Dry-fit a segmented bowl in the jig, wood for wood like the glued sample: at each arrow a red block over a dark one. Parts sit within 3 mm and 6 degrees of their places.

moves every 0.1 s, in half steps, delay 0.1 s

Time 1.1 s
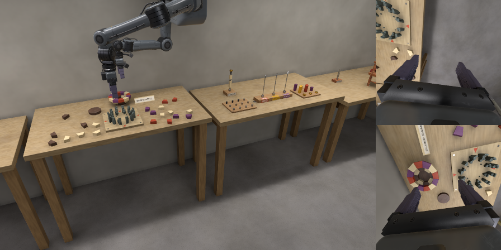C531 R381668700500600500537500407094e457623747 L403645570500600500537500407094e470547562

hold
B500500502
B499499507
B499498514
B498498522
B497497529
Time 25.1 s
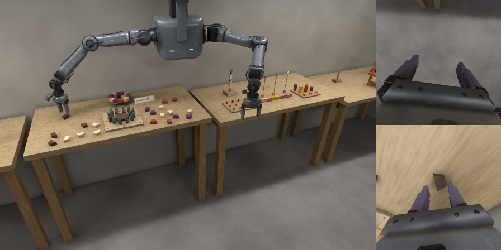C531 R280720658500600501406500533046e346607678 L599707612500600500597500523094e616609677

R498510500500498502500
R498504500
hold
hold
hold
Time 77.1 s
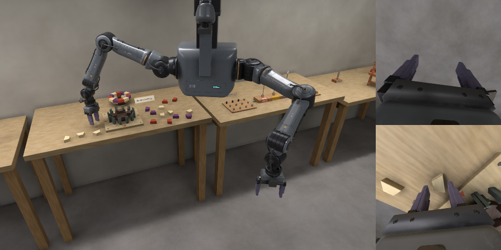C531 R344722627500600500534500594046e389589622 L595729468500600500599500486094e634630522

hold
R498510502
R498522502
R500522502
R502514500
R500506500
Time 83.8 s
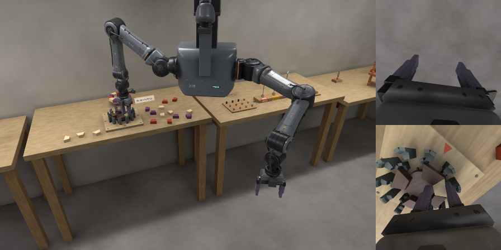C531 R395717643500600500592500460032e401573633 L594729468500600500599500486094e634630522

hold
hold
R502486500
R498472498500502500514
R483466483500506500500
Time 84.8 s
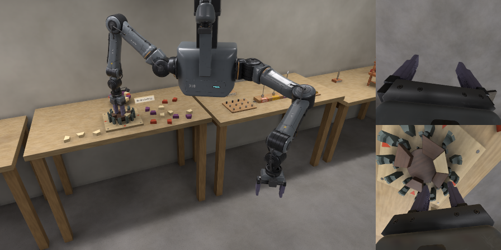C531 R382710630500600500587500451046e403568629 L595729468500600500599500487094e634630522

R425502427500516500500
R425506427500516500500
R427512431500514500500
R433522437500514500500
R448534450500516502500
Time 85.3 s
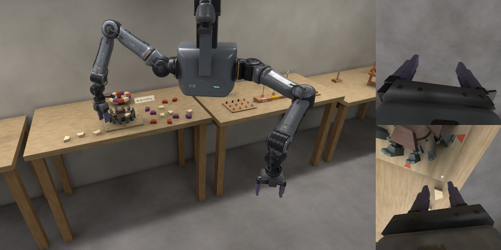C531 R362712610501600500578500438046e396577625 L595729468500600500599500486094e634630522

R464540464500516502500
R481538481500512500500
R492532492500508500500
R498520498
R500510500
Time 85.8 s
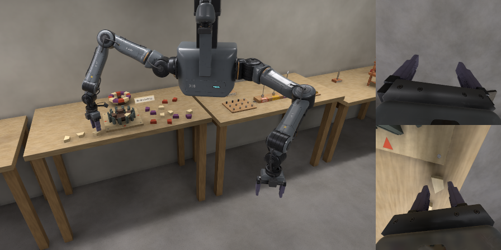C531 R355721603500600500571500429046e390586623 L595729468500600500599500486094e634630522

hold
hold
hold
R500512500500502500500
R500524500
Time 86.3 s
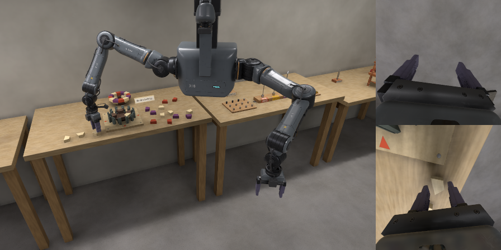C531 R354723603500600500570500429046e389588623 L595729468500600500599500486094e634630522

R500522500
R498514500
hold
hold
R500500500500500500475
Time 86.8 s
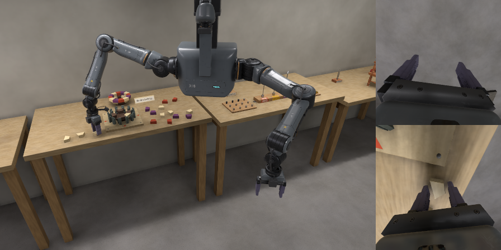C531 R354727603500600500570500429046e388591623 L595729468500600500599500486094e634630522

hold
hold
hold
hold
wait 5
R500486500e504486494
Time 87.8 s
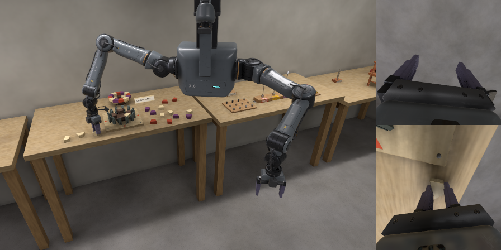C531 R354727603500600500570500429029e388591623 L595729468500600500599500486094e634630522

R502470502500498500500
R502450508500496500500
R505436518500492500500
R514430541500488500500
R523436563500486500500
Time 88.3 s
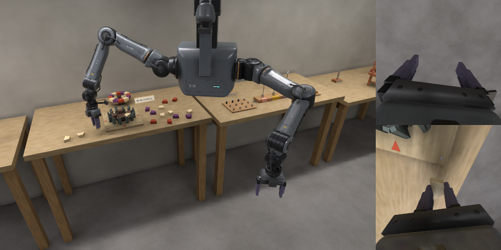C531 R356712608500600500574500433029e395578624 L595729468500600500599500486094e634630522

R530454581500484500500
R534472590500484498500
R534486594500484498500e523476513
R534494594500484500500
R534498594500484500500
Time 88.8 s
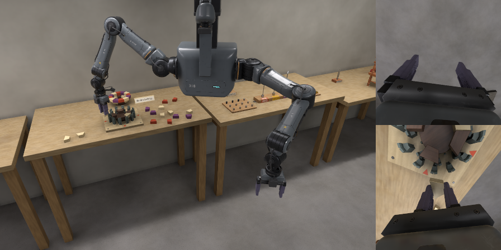C531 R365705633500600500584500445029e403568629 L595729468500600500599500487094e634630522

R532500589500486500500
R529504577500486500500
R523506563502484500500
R514510541502488500500
R509514522500492500500
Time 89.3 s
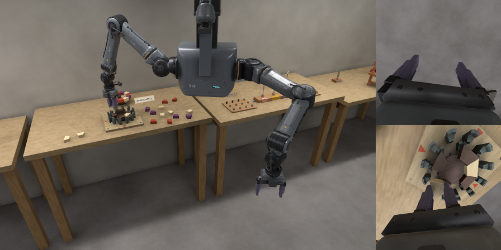C531 R372706652500600500591500458029e404569634 L595729468500600500599500486094e634630522

R504514510
R500510502500498500500
hold
hold
R500500502
hold
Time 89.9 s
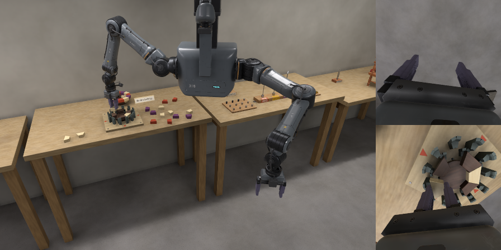C531 R373709653500600500592500460029e403570634 L595729468500600500599500487094e634630522

R500502500
R500516500
R500528500
R504524498
R506514498
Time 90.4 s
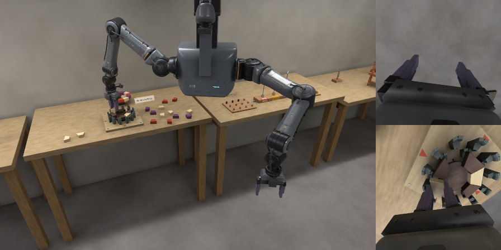C531 R373712653500600500591500460029e401573635 L595729468500600500599500486094e634630522

R506514498
R502520498
R500520500
R500516502
R500508500
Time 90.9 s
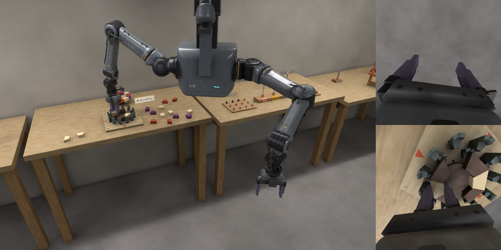C531 R374717653500600500591500460029e399577636 L595729468500600500599500486094e634630522

hold
hold
R500504500500500500510
R500504500500500500503
hold
hold
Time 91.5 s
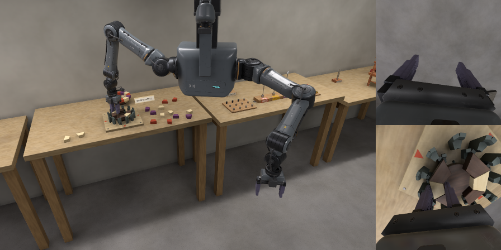C531 R375718653501600500591499460038e399577636 L595728468500600500599500486094e634630522

hold
hold
hold
hold
hold
R498486500
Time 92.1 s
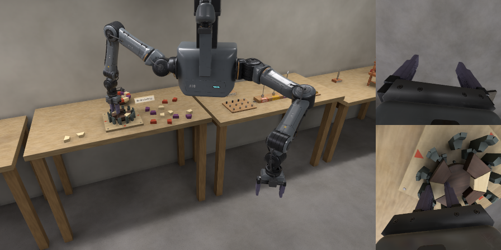C531 R374718653500600500591500460032e398578636 L595729468500600500599500486094e634630522

R496472498500498500514
R485464485500494500500
R469464469500492502500
R452478448500488500500
R439492431500484500500
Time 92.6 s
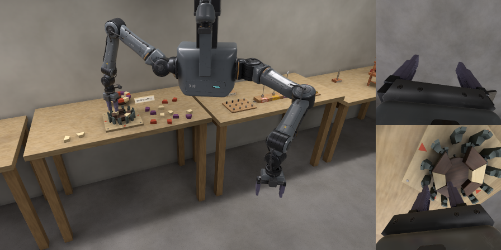C531 R369710648500600500593500464046e401572632 L595729468500600500599500486094e634630522

R431498425500482500500
R431500427500484500500
R431502427500484500500e477522467
R431502425500482500500
R431500425500482500500
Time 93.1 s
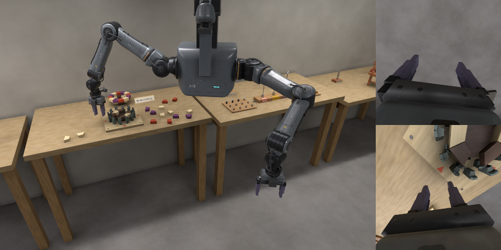C531 R352710629500600500598500478046e396576626 L595729468500600500599500486094e634630522

R431500425500484502500
R433504427500484502500
R433506425500482500500
R431508425500482500500
R431510427500484502500
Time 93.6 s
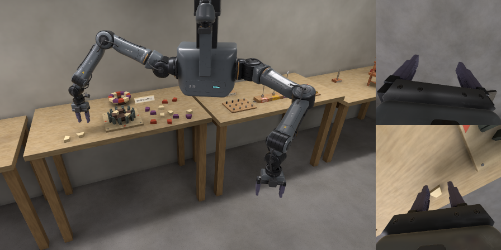C531 R331711606501600500600499497046e388589615 L595729468500600500599500487094e634630522

R435514431500484502500
R441520435500484500500
R452528446500484500500
R462534458500484502500
R475532475500486502500
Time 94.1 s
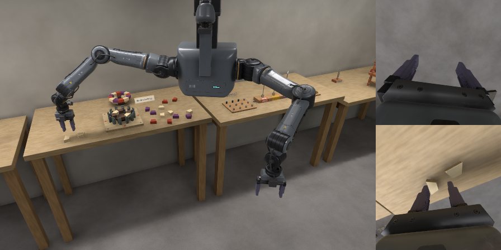C531 R316715590501600500599499511046e383604606 L595729468500600500599500487094e634630522

R489528487500490500500
R496520494
R498512498498498502500
R500506500
hold
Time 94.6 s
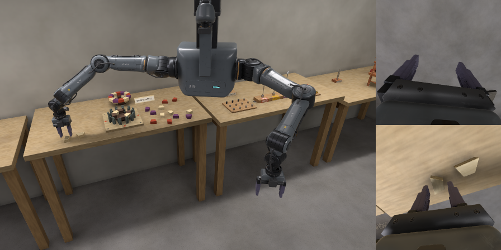C531 R313722587500600500598500519046e382613603 L595729468500600500599500486094e634630522

hold
hold
R498512498500498500500
R498522498
R500522502
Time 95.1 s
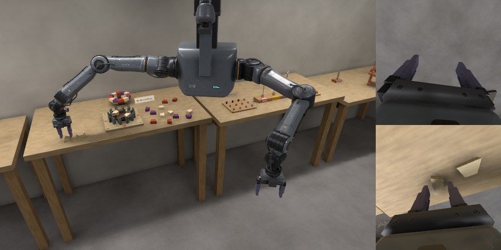C531 R312724586500600500598500519046e382614602 L595729468500600500599500487094e634630522

R500514500
R500506500
hold
hold
R500500500500500500475
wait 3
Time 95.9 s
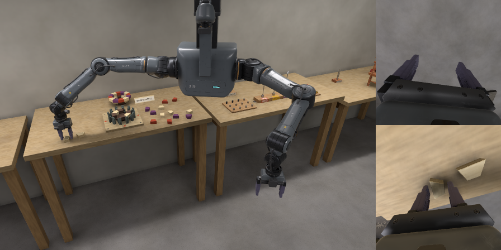C531 R313727587500600500598500519046e382617602 L595729468500600500599500486094e634630522

hold
hold
hold
hold
R500488500
R500472500500498500500
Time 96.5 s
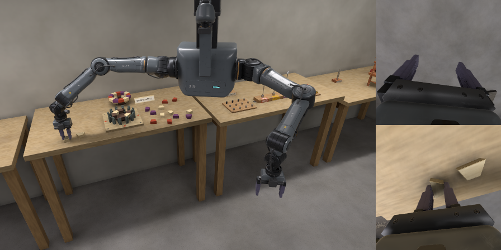C531 R313726587500600500598500519029e382616602 L595729468500600500599500486094e634630522

R504454500500492500500
R512442507502486500500
R525440517502482498500e514424511
R541442530500478498500e522408509
R554450542500476500500
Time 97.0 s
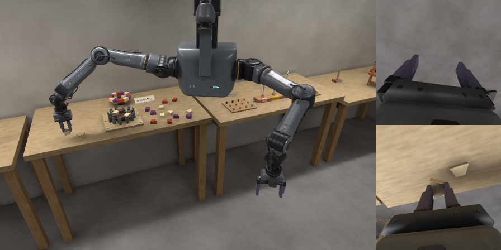C531 R318711590500600500594500533029e385597605 L595728468500600500599500487094e634630522

R568462555500476500500
R575478559500474498500
R577490559500474498500
R580496558500474498500
R580500558500474498500
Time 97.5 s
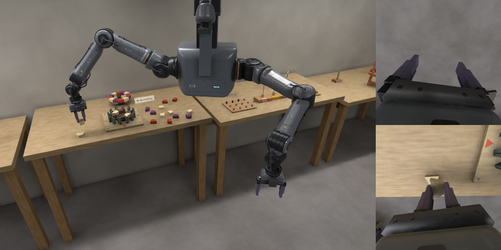C531 R338705606500600500583500556029e393578611 L595729468500600500599500486094e634630522

R578500557500472500500e524462499
R579500560500472500500
R580500558500474498500
R578500557502474498500
R576500557502474500500e514482493
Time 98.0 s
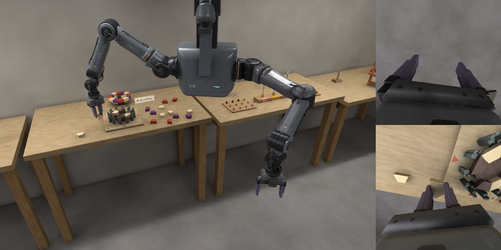C531 R358705620500600500568500573029e399570611 L595729468500600500599500486094e634630522

R576500555500474500500e511488486
R570502551500472500500e504494490
R558504545500472500500e500500496
R541508532500478498500
R525514519500484498500
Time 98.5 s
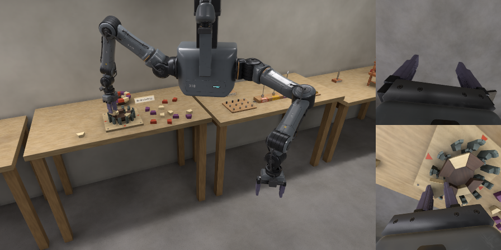C531 R378706635500600500545500589029e401568610 L595729468500600500599500486094e634630522

R512514511500488500500
R506512502
R500506500
hold
hold
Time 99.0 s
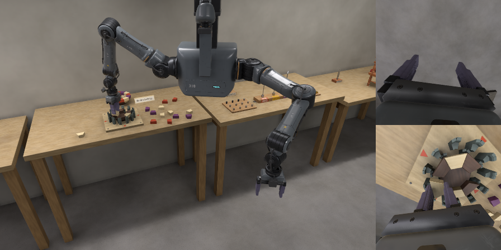C531 R379708636500600500540500592029e399570610 L595729468500600500599500486094e634630522

hold
R500516500
R500530500500498500500
R502524502
R502512506
R502514504
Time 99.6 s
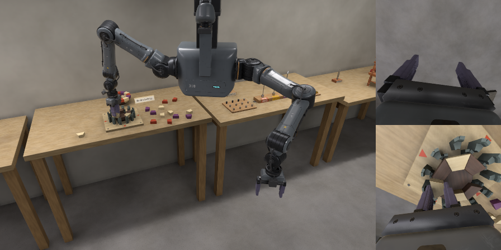C531 R379713636500600500540500592029e396574612 L595729468500600500599500486094e634630522

R502520500
R502520500
R500516500
hold
hold
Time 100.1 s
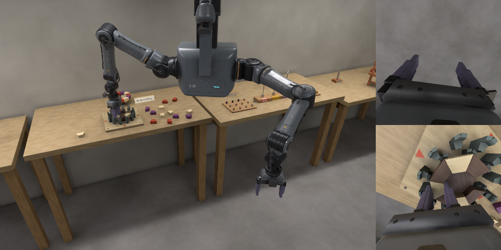C531 R380717637500600500540500592029e394577613 L595729468500600500599500486094e634630522

R500502500500500500510
R500502500500500500503
hold
hold
hold
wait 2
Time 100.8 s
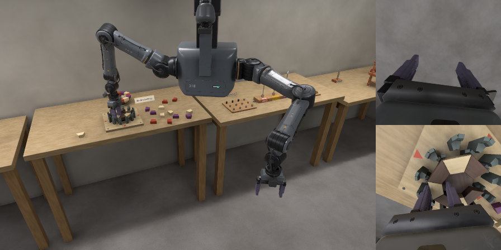C531 R380717638500600501540499592038e394577613 L595729468500600500599500486094e634630522

hold
hold
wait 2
R498488498
R496474496500498500514
R483466485500492500500
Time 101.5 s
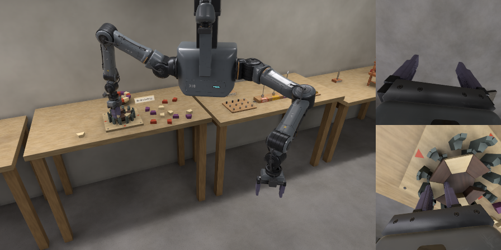C531 R380716637500600500539500592032e395575612 L595729468500600500599500486094e634630522

R465464472500484500500
R446478460500478500500
R430492447498472500500
R425498441500470500500
R423500439500470500500
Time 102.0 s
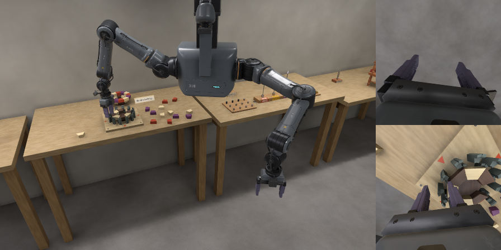C531 R366710626500600500520500598046e397573607 L595729468500600500599500487094e634630522

R423500441500470500500
R425500441500470502500e485526475
R425502441500472502500
R425508439500472500500
R426516443500470500500
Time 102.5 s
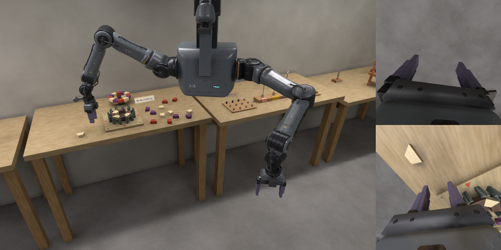C531 R345710609500600500492500600046e392581602 L595728468500600500599500486094e634630522

R432524449500470500500
R448532460500470502500
R465540472498472502500
R481538485498478500500
R492528494500484500500
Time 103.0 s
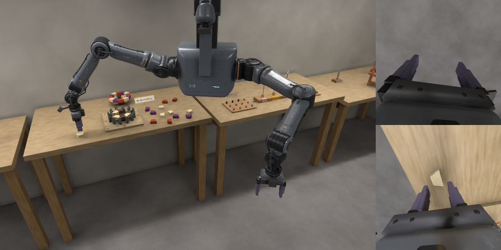C531 R330719598501600500465500594046e387594599 L595729468500600500599500486094e634630522

R498518498500490502500
R500510500
hold
hold
R500500500
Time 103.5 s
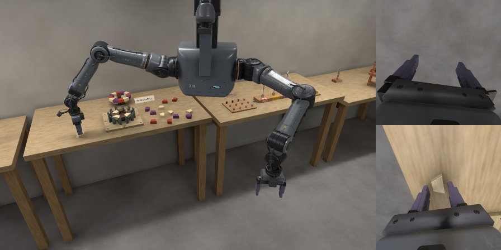C531 R330722598500600500459500591046e386596599 L595729468500600500599500486094e634630522

hold
R500502500
R500512500
R500520498
R502520500
R500514500
R500508500
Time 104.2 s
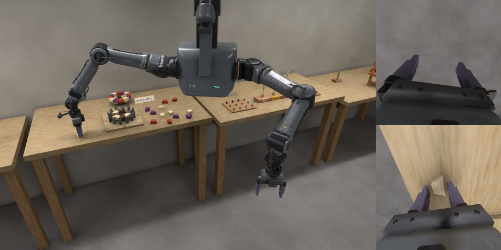C531 R330726597500600500459500591046e385600600 L595729468500600500599500486094e634630522

hold
hold
R500500500500500500475
hold
hold
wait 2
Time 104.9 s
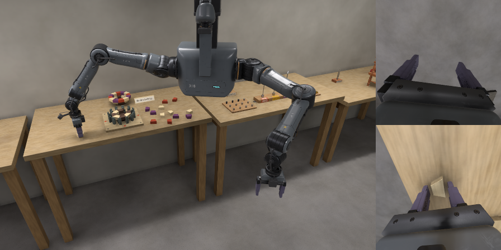C531 R330727597500600500459500591045e385600600 L595729468500600500599500486094e634630522

hold
hold
hold
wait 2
R500486500
R500470500500502500500
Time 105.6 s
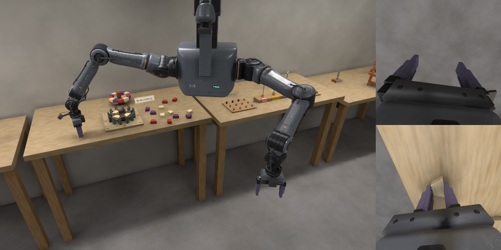C531 R330726597500600500459500591029e385599600 L595729468500600500599500486094e634630522

R504450504500506500500
R513434513500512500500e520444493
R529430531500518500500
R546436548500522498500
R559454563500524498500
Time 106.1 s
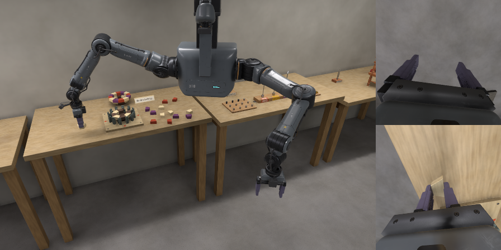C531 R334711602499600500470500595029e390587599 L595729468500600500599500486094e634630522

R567472569500524498500
R571486571500522498500
R571494573500522500500e515472515
R569500573500524500500
R569500573500524498500
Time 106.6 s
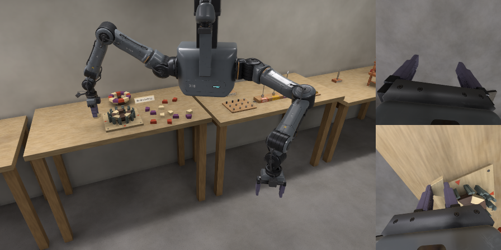C531 R355705624500600500495500600029e397572605 L595728468500600500599500487094e634630522

R571500573502522498500
R571500573502522500500
R571500571500524500500
R571500573500524500500
R569500573500522500500
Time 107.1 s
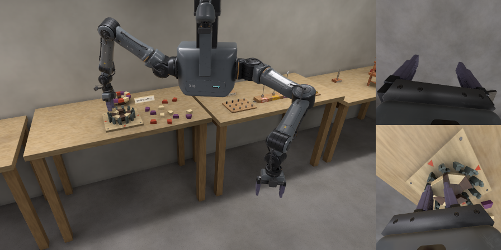C531 R375705644500600500517500599029e399570612 L595729468500600500599500486094e634630522

R565502567500522498500
R556504556500524498500
R546506548500522500500
R533510531500518500500
R517514517500512500500
